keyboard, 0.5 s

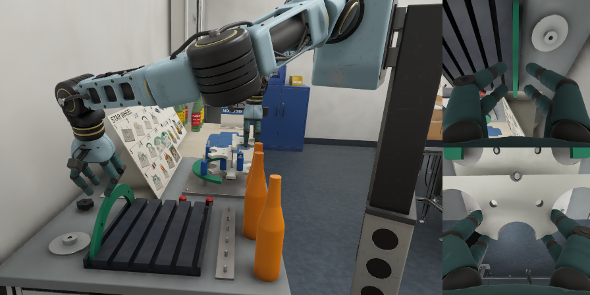R 118 289 1075, -1 100 0, 5 0 100, 85, tips 19 -50 131, 19 52 131, -19 46 132, -19 -45 131. L -261 294 644, 1 97 26, -100 0 5, 24, tips 18 20 131, 19 -20 131, -19 -20 131, -19 20 131. Base. Camera 426, 1 29 96, 100 -4 0

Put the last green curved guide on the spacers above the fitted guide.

R> d1 f41 x15 thumb 1 2 0 index 0 -3 0 middle 0 -3 0 ring 0 4 0 L> d1 f43 w2 x11 thumb 0 -5 0 index 0 6 0 middle 0 5 0 ring 0 -5 0
